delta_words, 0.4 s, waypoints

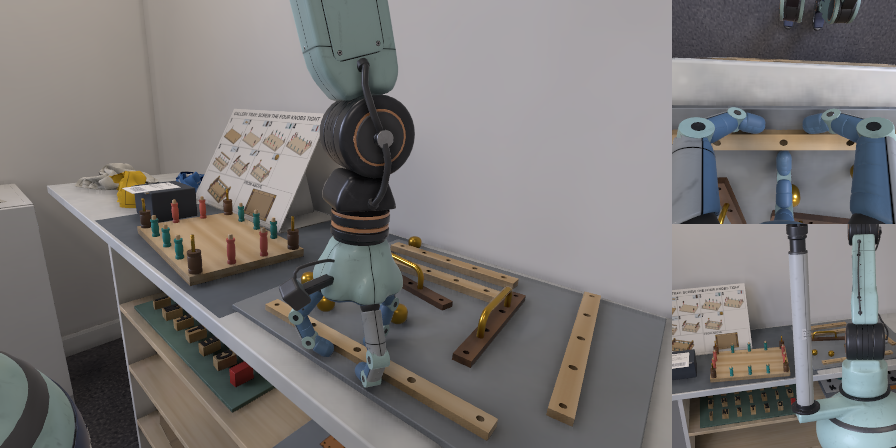R 28 277 373, 0 100 0, -30 0 95, 46, tips 0 -31 133, 27 15 132, -27 15 132. Base. Camera 284, 1 30 96, 100 -3 0

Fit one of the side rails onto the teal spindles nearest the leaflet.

R up 1 close 18t500508500i492496500m508496500 B500500500
